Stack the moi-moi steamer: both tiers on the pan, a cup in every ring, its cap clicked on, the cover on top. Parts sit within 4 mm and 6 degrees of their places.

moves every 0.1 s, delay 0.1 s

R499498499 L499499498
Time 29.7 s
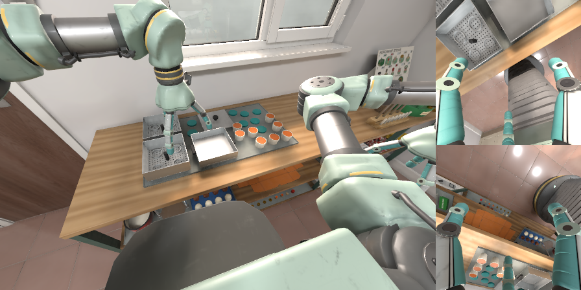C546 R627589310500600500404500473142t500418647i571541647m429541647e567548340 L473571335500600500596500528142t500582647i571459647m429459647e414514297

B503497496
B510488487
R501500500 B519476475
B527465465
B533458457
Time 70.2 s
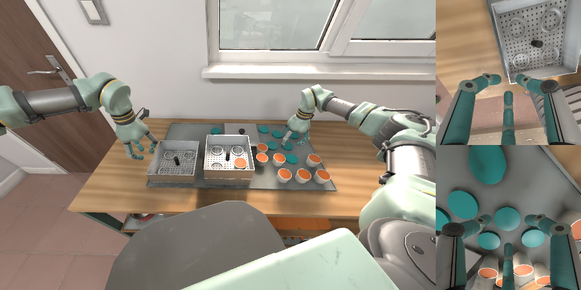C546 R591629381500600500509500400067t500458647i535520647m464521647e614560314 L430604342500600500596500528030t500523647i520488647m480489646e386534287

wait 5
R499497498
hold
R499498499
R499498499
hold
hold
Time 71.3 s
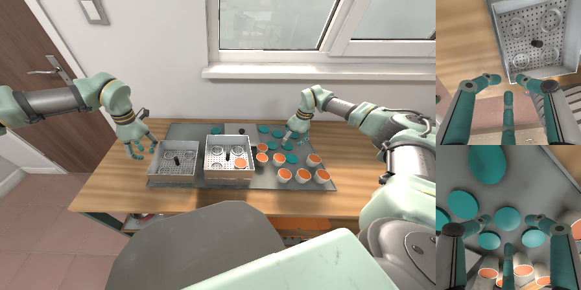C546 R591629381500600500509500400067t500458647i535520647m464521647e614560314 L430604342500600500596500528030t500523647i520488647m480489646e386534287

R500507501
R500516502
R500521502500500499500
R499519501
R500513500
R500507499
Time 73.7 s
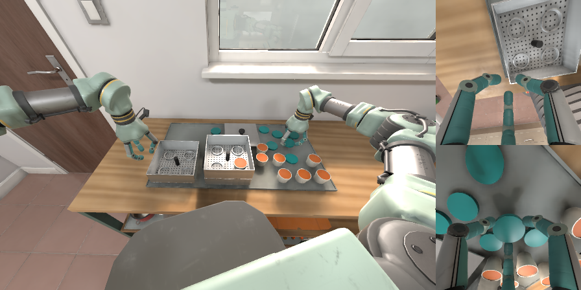C546 R589628380500600500498500400055t500466646i531518646m468519646e614559314 L430603342500600500596500528030t500523647i520488647m480489646e386534287

R479485486500523500500
R478486485500523500500
R478487485500523500500
R477488484500523500500
R477488485500523500500
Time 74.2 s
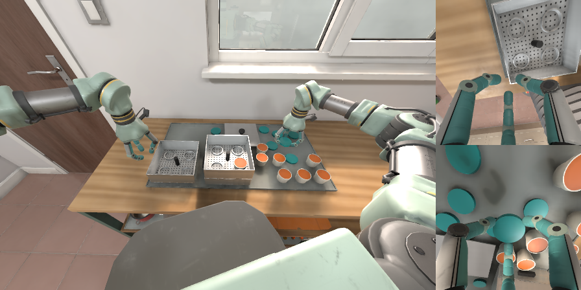C546 R581622375500600500464500407055t500466646i531518646m468519646e616558313 L430604342500600500596500528030t500523647i520488647m480489646e386534287

R477488485499523500500
R477488485499523500500
R477488485500522500500
R477488484500522500500
R477488484500523500500
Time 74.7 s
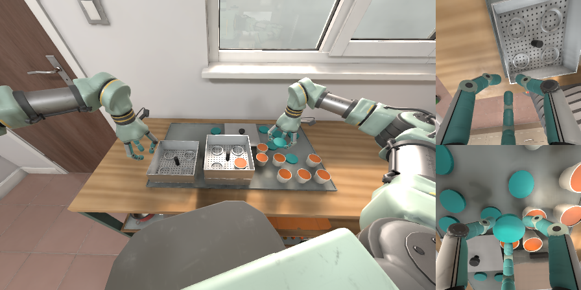C546 R571618369500600500435500424055t500466646i531518646m468519646e615558314 L430604342500600500596500528030t500523647i520488647m480489646e386534287

R478488485500523501500
R478488485500523500500
R478488484499523500500
R477488484499523500500
R477488485500523500500
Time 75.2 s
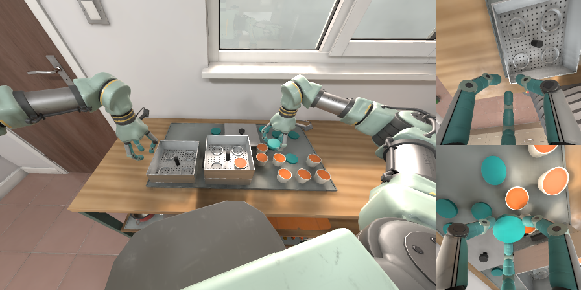C546 R562613363500600499413500450055t500466646i531518646m468519646e613559316 L431604342500600500596500528030t500523647i520488647m480489646e386534287

R477488485500523500500
R477488485500523500500
R477488485500522500500
R477489484500522500500
R477490484500523500500
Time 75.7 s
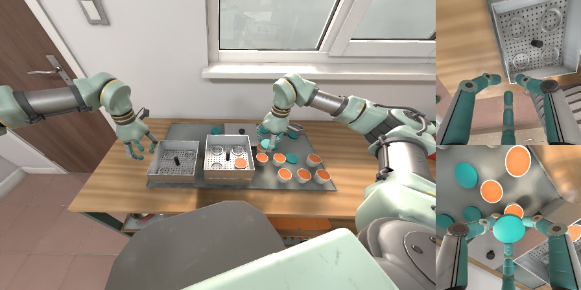C546 R552609357500600500402500482055t500466646i531518646m468519646e610559319 L431604342500600500596500528030t500523647i520488647m480489646e386534287

R477492484500523500500
R477494484500523500500
R476496484500523500500
R475497483500523501500t500504499i493497498
R475497484500523501500
